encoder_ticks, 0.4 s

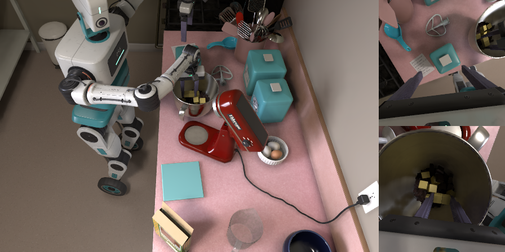R joints 99 4 -94 78 99 -89 145, 462 37 92, 0 0 -100, -95 -32 0, 51. L joints 129 57 -97 104 117 -109 50, 390 288 268, 0 0 -100, 0 -100 0, 128. Torso joints 393. Base. Camera 634 -901 1186, -10 56 -82, 98 22 3
3173,2096,981,2934,3180,1036,3697,51,3512,2699,940,3231,3380,807,2618,128,393,0,0,2048

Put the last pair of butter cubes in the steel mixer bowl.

3170,2098,980,2938,3176,1040,3698,49,3512,2700,940,3231,3380,807,2618,128,393,0,0,2048
